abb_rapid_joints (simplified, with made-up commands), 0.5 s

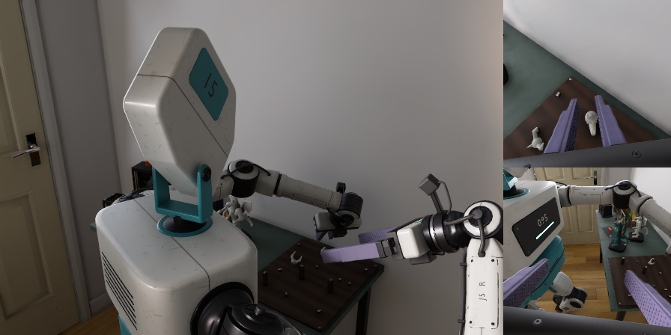R joints 67 58 -31 104 -37 96 -34, 335 -161 1072, -28 83 -48, 96 22 -18, 128. L joints 94 6 -113 54 -112 92 114, 653 227 806, 28 62 -73, 91 -41 -1, 28. Torso joints 226. Camera -231 -671 1533, 52 77 -37, 83 -56 -1
T_ROB_R: MoveAbsJ [67.2,58.0,-30.5,103.5,-37.4,95.7,-33.9], v10, fine, tool0;
T_ROB_R: g_MoveTo 128.0;
T_ROB_L: MoveAbsJ [94.5,6.1,-112.7,53.5,-112.4,92.2,114.2], v10, fine, tool0;
T_ROB_L: g_MoveTo 27.8;
Set_torso [226.0];

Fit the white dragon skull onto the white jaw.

T_ROB_R: MoveAbsJ [67.2,58.0,-30.5,103.5,-37.3,95.6,-33.9], v10, fine, tool0;
T_ROB_L: MoveAbsJ [92.2,5.6,-113.4,52.4,-113.5,90.2,115.1], v50, fine, tool0;
